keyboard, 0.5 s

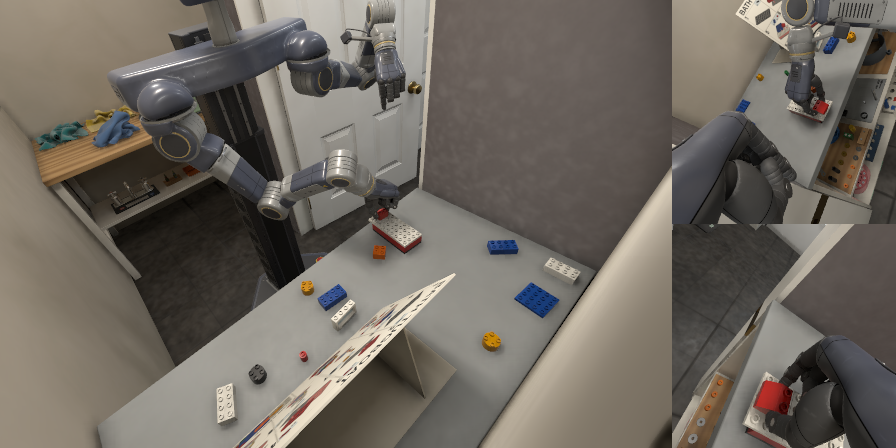R 53 597 681, 2 100 0, 82 -2 57, 13, tips 15 28 124, 16 67 125, 6 45 63, -10 43 56, -22 42 51. L 93 390 912, 0 100 0, -7 0 100, 0, tips 21 -44 80, 17 -48 125, 6 -43 75, -10 -41 66, -23 -38 59. Base. Camera 651, -9 67 73, 99 13 0

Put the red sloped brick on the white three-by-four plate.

R> a1 r5 s2 k1 q1 l1 x13 L> s1
